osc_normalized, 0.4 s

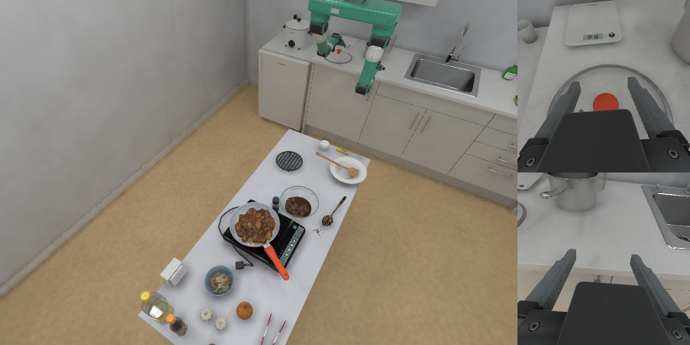R 397 -200 261, 91 0 -42, 0 -100 -1, 80. L 624 196 250, 82 0 -57, 0 -100 1, 70. Base. Camera -1822 -457 1346, 55 34 -76, 52 -85 0

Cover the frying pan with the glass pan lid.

[0.000, 0.000, 0.000, 0.000, 0.000, 0.000, -1.00, -0.050, -0.002, -0.065, 0.000, 0.000, 0.000, -0.74, 0.000, 0.000, 0.000]
